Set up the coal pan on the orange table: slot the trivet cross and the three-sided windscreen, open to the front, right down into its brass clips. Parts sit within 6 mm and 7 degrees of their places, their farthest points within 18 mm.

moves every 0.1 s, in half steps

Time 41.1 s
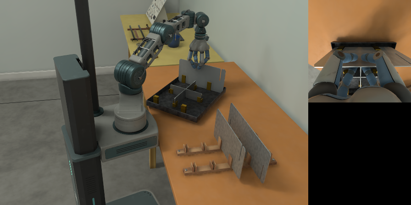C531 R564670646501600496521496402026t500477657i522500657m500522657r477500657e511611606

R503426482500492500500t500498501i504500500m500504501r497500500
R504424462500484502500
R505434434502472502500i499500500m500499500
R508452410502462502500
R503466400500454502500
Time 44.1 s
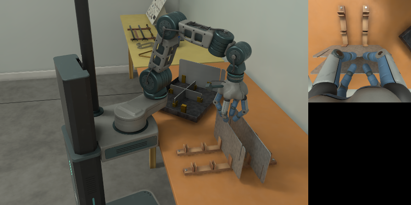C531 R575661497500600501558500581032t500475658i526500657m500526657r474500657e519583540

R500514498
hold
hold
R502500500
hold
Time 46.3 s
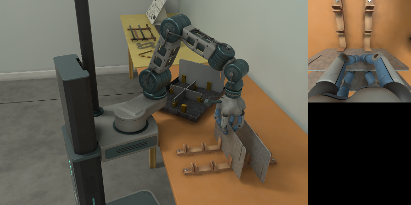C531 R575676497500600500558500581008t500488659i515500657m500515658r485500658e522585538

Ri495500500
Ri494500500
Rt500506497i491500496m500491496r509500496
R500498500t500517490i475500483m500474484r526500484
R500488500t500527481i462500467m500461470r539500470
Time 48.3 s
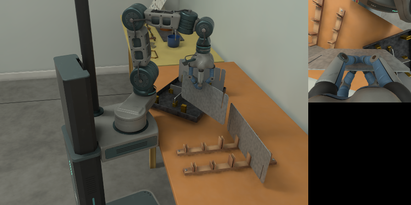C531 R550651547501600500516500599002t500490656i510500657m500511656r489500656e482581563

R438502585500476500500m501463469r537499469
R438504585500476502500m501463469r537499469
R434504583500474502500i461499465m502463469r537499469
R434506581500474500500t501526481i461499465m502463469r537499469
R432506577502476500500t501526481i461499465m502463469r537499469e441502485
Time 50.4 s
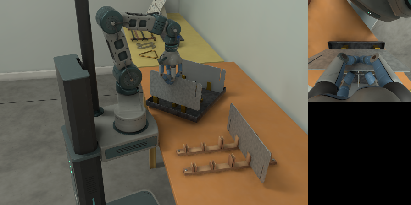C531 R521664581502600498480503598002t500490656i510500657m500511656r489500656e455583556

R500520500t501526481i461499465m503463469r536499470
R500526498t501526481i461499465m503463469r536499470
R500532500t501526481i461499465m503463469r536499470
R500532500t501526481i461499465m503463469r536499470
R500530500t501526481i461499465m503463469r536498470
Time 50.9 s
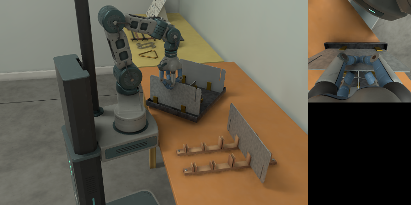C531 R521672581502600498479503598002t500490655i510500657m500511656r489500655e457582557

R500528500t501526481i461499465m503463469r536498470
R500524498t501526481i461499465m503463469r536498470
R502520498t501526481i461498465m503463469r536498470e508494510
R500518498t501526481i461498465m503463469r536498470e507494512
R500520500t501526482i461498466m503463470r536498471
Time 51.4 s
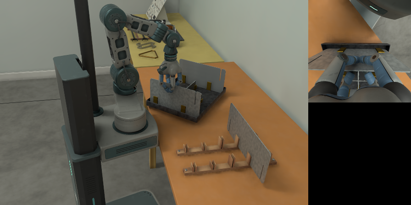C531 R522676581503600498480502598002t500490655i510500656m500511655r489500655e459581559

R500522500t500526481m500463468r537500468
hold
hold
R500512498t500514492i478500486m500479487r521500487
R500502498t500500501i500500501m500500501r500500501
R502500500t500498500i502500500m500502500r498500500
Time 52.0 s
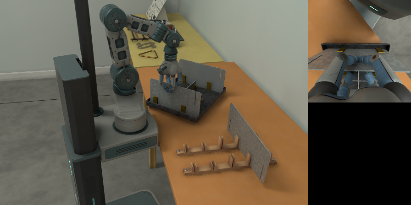C531 R522676581502600498479503598004t500489656i511500657m500512656r488500656e459581559

R502498500t500496500i504500500m500504500r496500500
R500490500t500490500i512500499m500511500r489500500
R500476500t500487500i514500499m500514500r486500500
R500454500t500488501i513500500m500511501r489500501
R504438496500502500500t500494501i506500500m500505501r495500501
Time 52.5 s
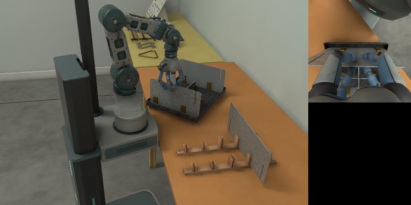C531 R522670581502600498480503598030t500476656i525500657m500525656r475500656e457581558

R513432485500504500500t500499501i501500501
R525434469500508500500
R544444450500514500500i499500500
R559458433500520502500
R568474421500522502500
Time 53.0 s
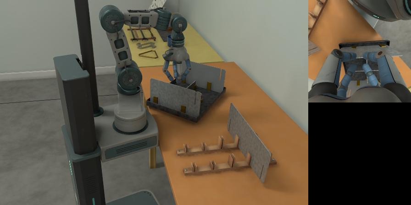C531 R530655571502600498489502599033t500475657i526500657m500526657r474500657e458582560

R570484417500522500500
R570490417500522500500
R570496417500522500500
R572500417500522500500
R570502417500522500500
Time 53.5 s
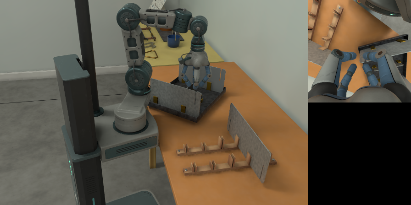C531 R549652549501600499510501600033t500475657i526500657m500526657r474500657e478581563

R570506419500522500500
R570508419500522498500
R570508419500522498500
R570508417500524498500
R570510417500524500500
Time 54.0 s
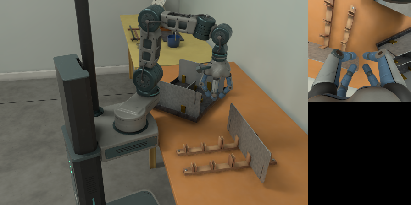C531 R568654527500600499530501595033t500475657i526500657m500526657r474500657e501581556

R570510419500522500500
R570510419500522498500e582520450
R570512419500522498500
R566514423500522500500
R563514425500520500500
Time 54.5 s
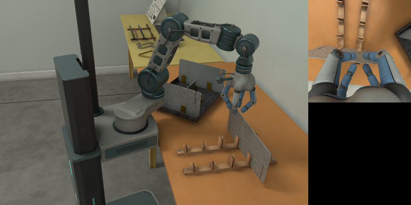C531 R586657506499600500549501587033t500475657i526500657m500526657r474500657e524586541

R553516436500516498500
R538518452500514498500
R523520475
R510520490
R500512500
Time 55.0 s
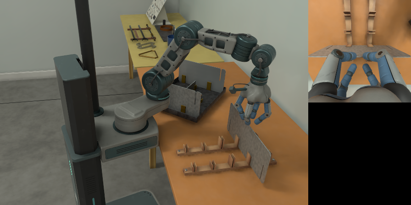C531 R596662495499600500558500582033t500475657i526500657m500526657r474500657e535590532

hold
hold
hold
R500518500t500505500i496500500m500495500r504500500
R500536500
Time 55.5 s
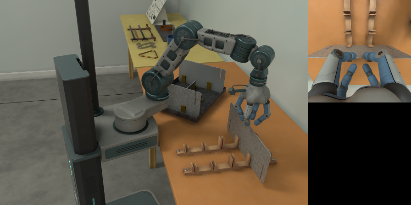C531 R595664495500600500558500582031t500475657i525500657m500525657r475500657e534590532

R500550500t500505500i496500500r504500500
R500554500t500505500i495500500m500495500r504500500
R500546500t500505500m500495500r504500500
R500532500t500505500i495500500r504500500
R500516500t500505500i495500500m500495500r505500500
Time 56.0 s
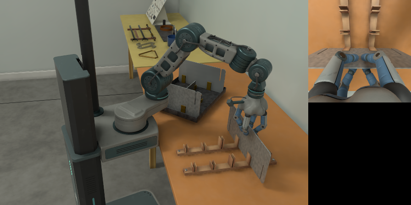C531 R595676495500600500558500582015t500484658i519500657m500518657r481500657e536592532

Rt500505500i495500500m500495500r505500500
Rt500505500i495500500m500495500r505500500
Rt500501500i495500500m500498500r505500500
Ri495500500m500500499r502500500
Rt500502499i499500499m500498499
Rt500514493i483500490m500481490r517500490
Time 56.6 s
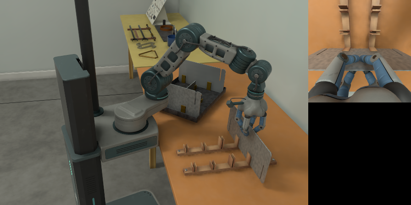C531 R595676495500600500558500582009t500487658i513500658m500515658r485500658e536592532

R500500500500502500500t500524485i468500477m500466477r533500477
Rt500530478i459500465m500457465r542500465
Rm500460466r539500466
Ri461500466m500461467r539500467
Rr538500467
R498496500t500528480
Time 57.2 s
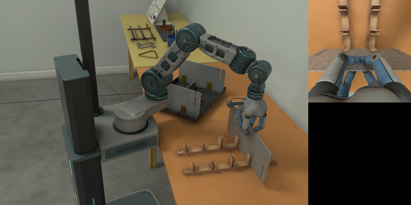C531 R595677495500600500558500581002t500490657i510500656m500511656r489500656e536592532

hold
R500496500
hold
hold
hold
R500484500
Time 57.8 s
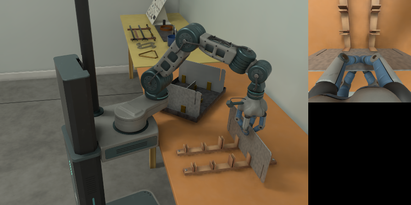C531 R595676495500600500558500581002t500490657i510500656m500511656r489500656e536592532

R500470500
R498448500
R498430504
R495418522500504500500
R490416544500510500500
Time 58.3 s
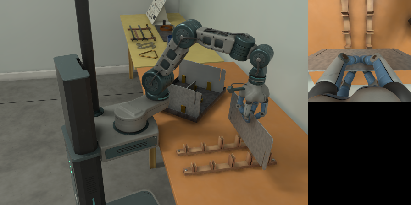C531 R595660498500600500560500580002t500490657i510500656m500511656r489500656e533589534

R485422569500514500500
R480434585500518500500
R478448595500520500500
R475456599500522500500
R475462603502522500500
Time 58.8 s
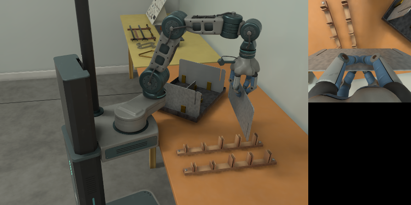C531 R589645522501600499573500568002t500490657i510500656m500511656r489500656e522584546

R477466605502522500500e464496544
R475470605502522502500e466504546
R475472605500522502500e468506541
R475474605500522500500e468502537
R475476603500522500500e470502537
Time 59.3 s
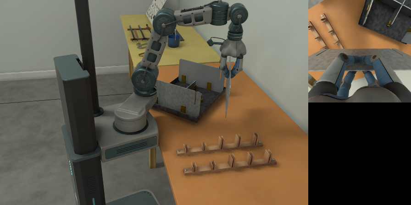C531 R582638550500600500586500551002t500490657i510500656m500511656r489500656e512584557

R475478605500522500500i461499466r538499468e476502535
R477476607500524500500i461499466r538499468
R477478605500524500500i461499465r538499467
R477480605500522500500
R475482603502522500500
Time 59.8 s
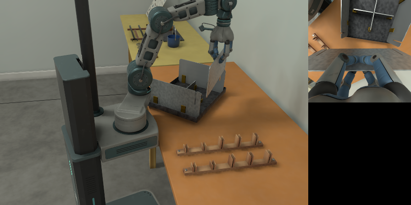C531 R576632578500600499595500532002t500490657i510500656m500511656r489500656e507585565

R478486595502522500500i461499465r538499467
R482494579502518500500i461499466r538499467
R487500561500512500500i461499465m501461468r538499467
R492510536500508500500i461499465r538499467
R495516514i461499465r538499467
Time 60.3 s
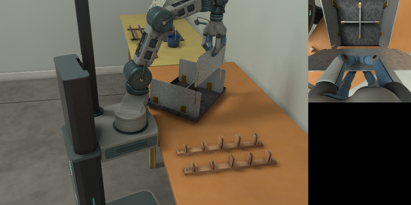C531 R572633595500600499598500520002t500490657i510500656m500511656r489500656e507586571

R500512500i461499465r538499467
Ri461499465r538498467
Ri461498465r538498467
Ri461498465r538498467
Ri461498465m501462468r538498467
Ri461498465m501462468r538498467
Ri461498465m501462468r538498467
Ri461498465m501462468r538498467
Ri461498465m501462468r538498467
Ri461498465m501462468r538498467
Ri461498465m501462468r538498467
Ri461498465m501462468r538498467
R498504498i461498465m501462468r538498467
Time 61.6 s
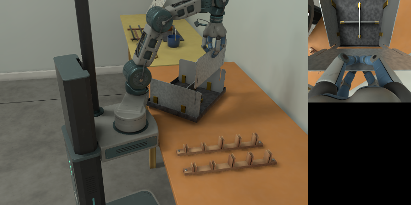C531 R572634595500600499598500520002t500490657i510500656m500511656r489500656e506586571

R498516498i461498465m501462468r538498467
R498522500502502498500i461498465m501462468r538498467
R498520500i461498465m501462468r538498467
R498516498500500500500i461498465m501462468r538498467
R500516498i461498465m501462468r538498467
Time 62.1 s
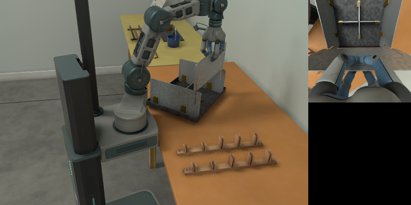C531 R572639595501600500598499519002t500490657i510500656m500511656r489500656e504586571

R500518500i461498465m501462468r538498467
R498522500i461498465m501462468r538498467
R500526500i461498465m501462468r538498467
R500530498i461498465m501462469r538498467
R500532500i461498465m501462469r538498467
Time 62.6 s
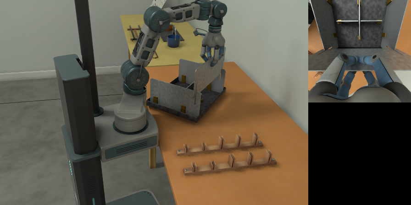C531 R572647594500600500598500520002t500490657i510500656m500511656r489500656e503586572

R498532500i461498465m501462469r538498467
R500530500i460498465m501462469r538498467
R500528498i460498465m501462469r538498467
R500524500i460498465m501462469r538498467
R500520500i460498465m501462469r538498467
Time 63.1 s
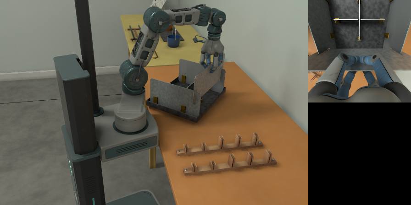C531 R572655595500600500598500520002t500490657i510500656m500511656r489500656e503586572

R500518500i460498464m501462469r538498467
R498516498i460498464m501462469r538498467
R500518498i460498464m501462469r538497467
R500520500i460498464m501462469r538497467
R500524500i460498464m501462469r538497467
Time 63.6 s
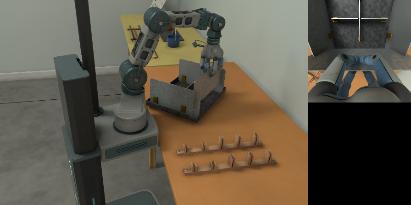C531 R572661595500600500598500520002t500490657i510500656m500511656r489500656e504587572

R500528500i460498464m501462469r538497467
R500530500i460498464m501462469r538497467
R500532500i460497464m501462469r538497467
R498532500i460497464m501462469r538497467
R498530500i460497464m501462469r538497467
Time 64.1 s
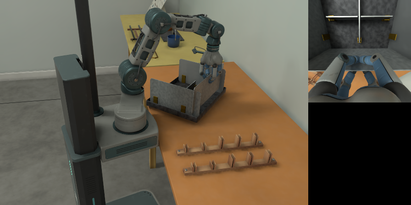C531 R572670595500600500598500520002t500490657i510500656m500511656r489500656e505588573

R500528498i460497464m501462469r538497467
R500524498i460497464m501462469r538497467
R500520500i460497464m501462469r538497467
R498518500i460497464m501462469r538497467
R500512500i460497464m501463469r538497467
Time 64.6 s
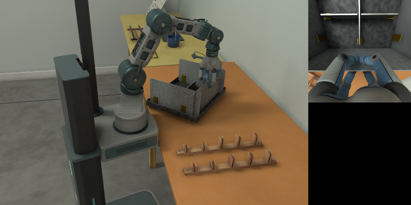C531 R572676595501600500598499520002t500490656i510500656m500511656r489500656e506589573

Ri460497464m501463469r538497467
Ri460497464m501463469r538497467
Ri460497464m501463470r538497467
R498512500i460497464m501463470r538497467
Rt500515491i477498484m501479487r521498486
R500504500t500500501i499500500m500500499r500500501
R500502500t500498500i502500500m500502500r498500500
Rt500496500i504500500m500504500r496500500
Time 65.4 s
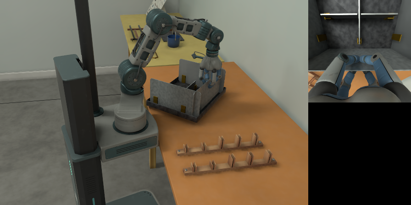C531 R572676595501600500598499520007t500488658i513500657m500514657r486500657e506589573

R500496500t500489499i510500499m500510500r490500499
R500484500t500481499i519500499m500518500r481500499
R500462498t500483500i518500500r483500500
R500440498t500491501i510500501m500509501r491500501
R500422500t500499501r498500501
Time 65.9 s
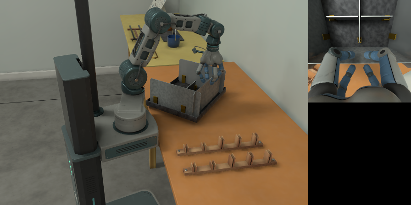C531 R572666594501600500598499520042t500469657i531500657m500530657r469500657e505587572

R500408500i499500501
R500408500
R500416500500500502500
R500436500
R502458500
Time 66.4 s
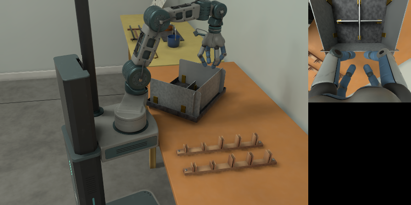C531 R572645595500600500598500520041t500471658i530500658m500530658r470500657e504585571

R502478498
R500492500
hold
hold
hold
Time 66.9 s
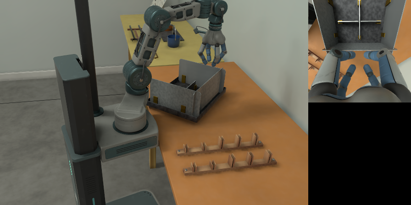C531 R572643595500600500598500520041t500471658i530500658m500530658r470500657e504585571

hold
hold
hold
hold
hold
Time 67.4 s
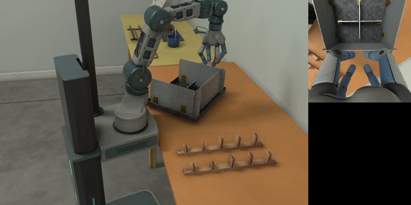C531 R572643595500600500598500520041t500471658i530500658m500530658r470500657e504585571

done
